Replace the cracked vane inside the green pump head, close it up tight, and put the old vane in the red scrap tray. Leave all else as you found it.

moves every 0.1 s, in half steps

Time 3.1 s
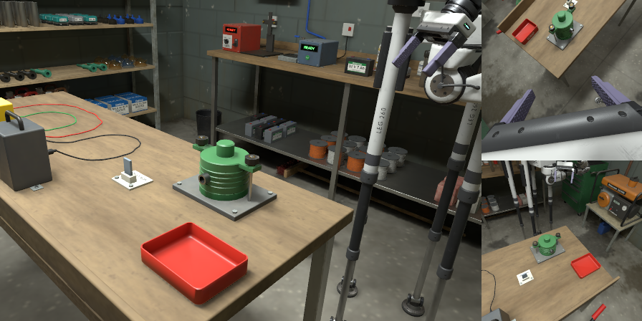C524 R593538465442581488483502599110e700537445

hold
B500498500
B500494500
B501489500
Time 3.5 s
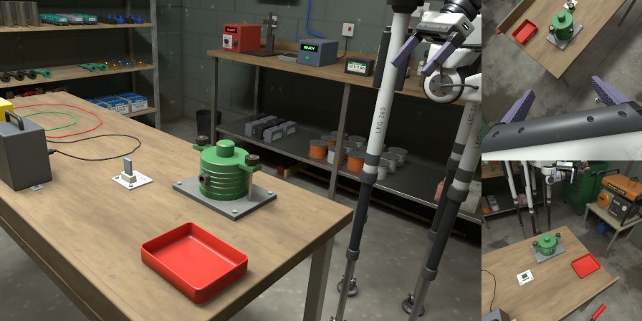C524 R592538465442581488483502599110e700537445

B501483500
B502477500
B502471500
B503467500
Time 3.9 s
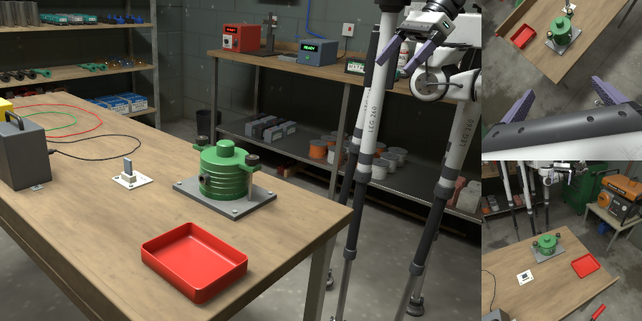C524 R583538468442581488483502599110e691537447

B503463500
B503460499
B503458499
B503456500
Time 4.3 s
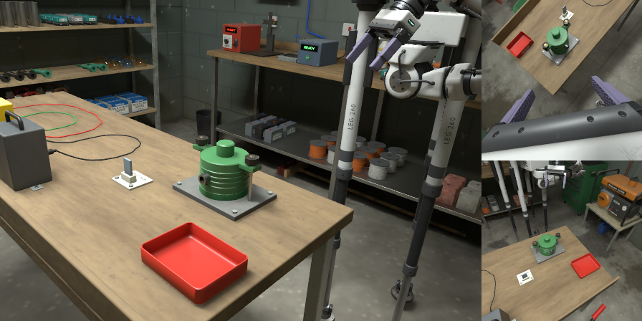C524 R566538473442581488483502599110e675537452

B503456500
B503456500
B503457500
B503459500
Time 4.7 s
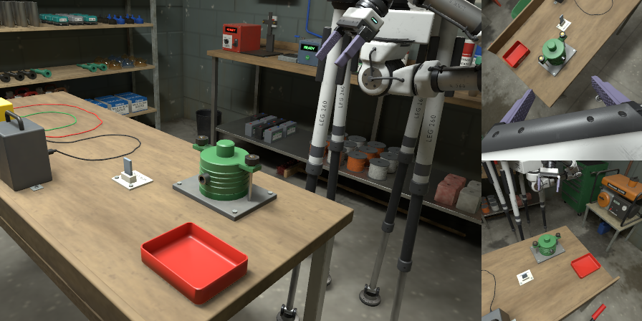C524 R549538479442581488483502599110e658537457

B503461500
B502465499
B502469500
B502474500
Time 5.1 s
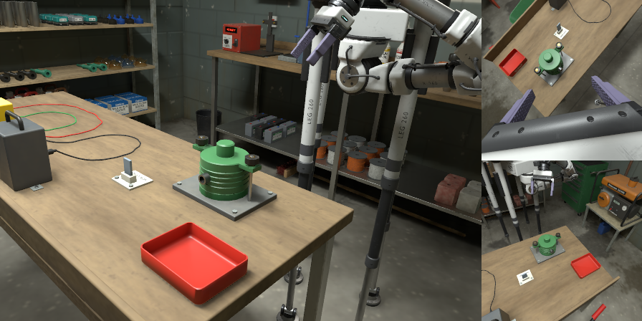C524 R535538483442581488483502599110e644537462

B502479500
B501485500
B500490500
hold
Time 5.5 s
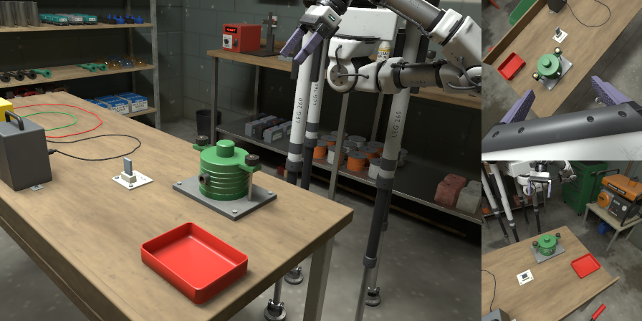C524 R530538485442581488483502599110e637537464

hold
hold
hold
hold
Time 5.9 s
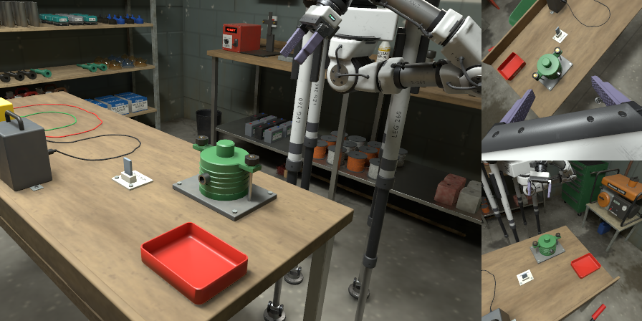C524 R530538485442581488483502599110e637537464

R498500499498502499500
R498504495495508498500
R493510490488518493492
R488518482478534486500
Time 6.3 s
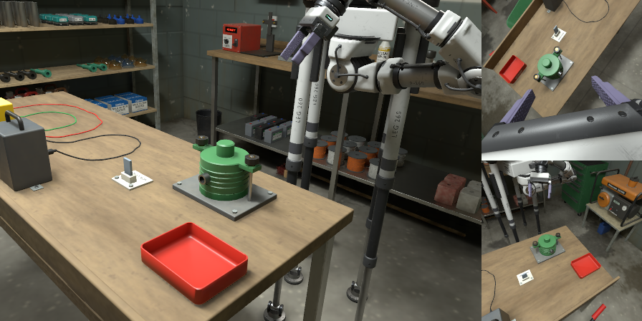C524 R529539483444582488492509599110e635537463

R483524473469552480485
R479530463463568475500
R475534456457578473492
R475536456458584471500e444520464
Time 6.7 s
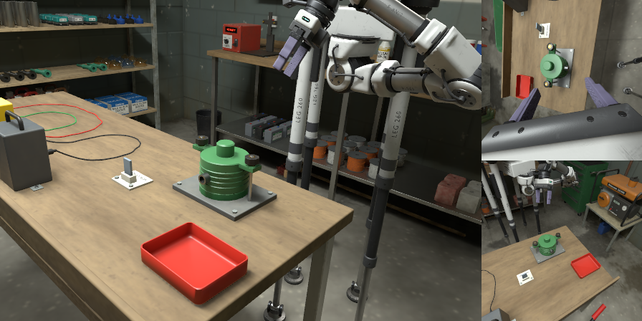C524 R525546475454588491543531585087e625541455

R475538458460588472493e459498480
R475536458464590471500e472478490
R475536458468590473492e473474492
R475536458470592474500e474468495
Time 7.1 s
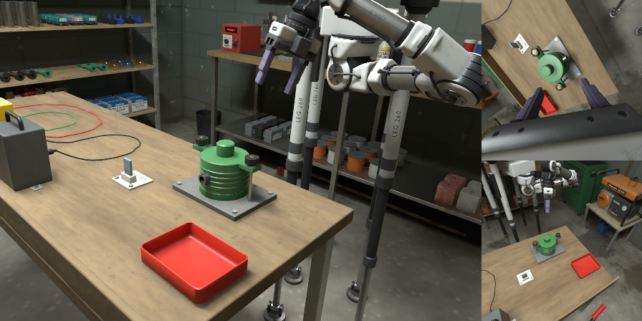C524 R520554467468595494589532533072e618539452

R475536458474594475493e467480490
R475534458478594475500e463476490
R475536458482596477492e463480490
R475536458484596478500e463470495
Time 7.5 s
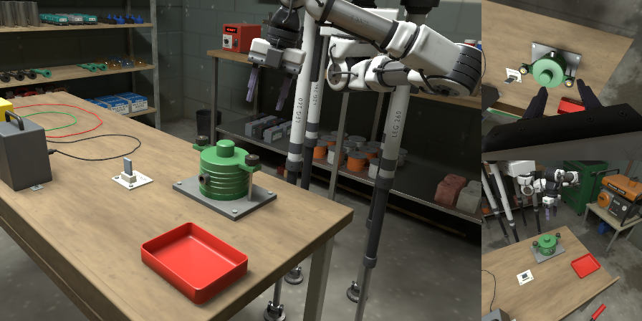C524 R515561458482598497592516465057e610534450

R475536458487596479493e458478492
R474534460492594479500e451480492
R475534463495590481496e455480493
R481534470498574484500e459492493
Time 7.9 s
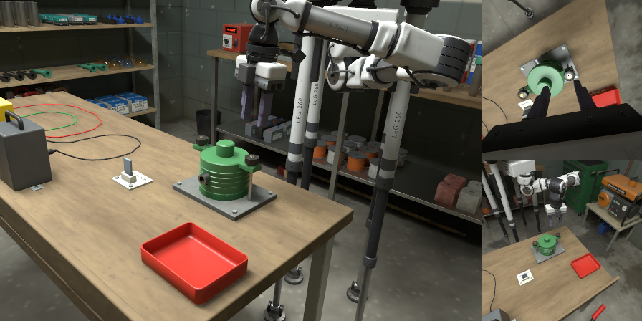C524 R510569449496600500553502415046e601530448

R486532477499556488500
R493530486500534496500
R497524492499516497500
R499518497
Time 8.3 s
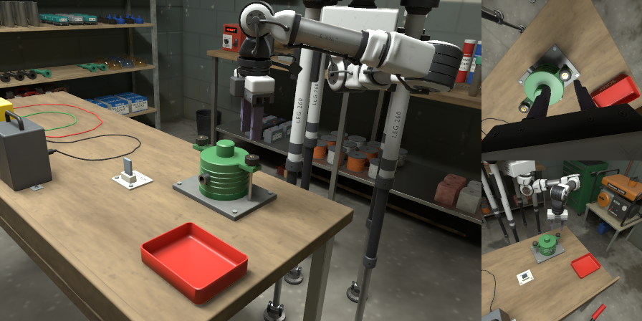C524 R509575447500600500534500406046e597533447

R500510500
R500504500
hold
hold
R502504496500502500500
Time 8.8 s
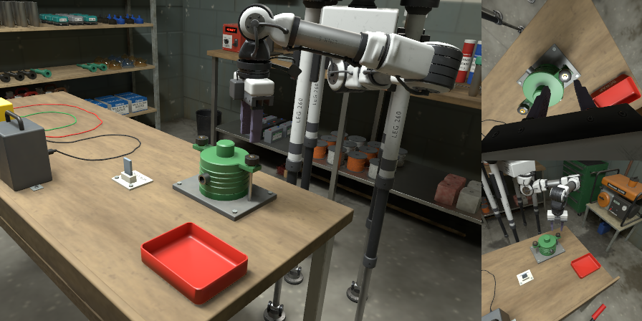C524 R509575447500600500534500406046e597533446

R505510493500504500500
R508522492500504500500
R508532492500504500500
R505542493
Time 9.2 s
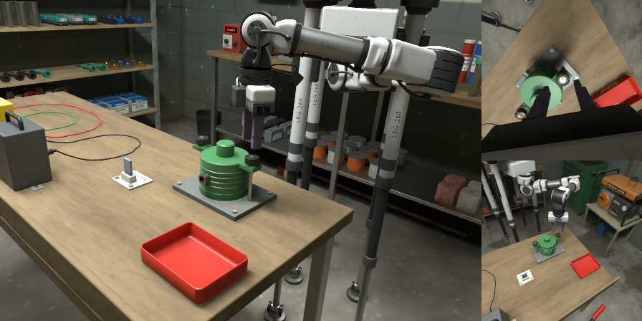C524 R510579445500600500532500405046e598536446

R503546497
R500540500
R500532500
R500520500
